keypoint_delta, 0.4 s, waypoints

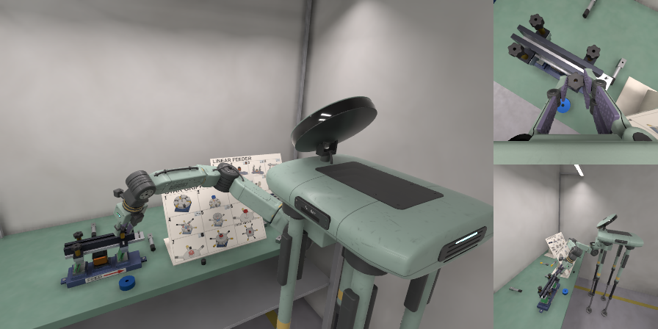R -421 536 802, -47 83 31, 54 -1 84, 26. Base. Camera 1580, 1 33 94, 100 -3 0

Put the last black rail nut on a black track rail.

R502506499514500520486500476 B500500500
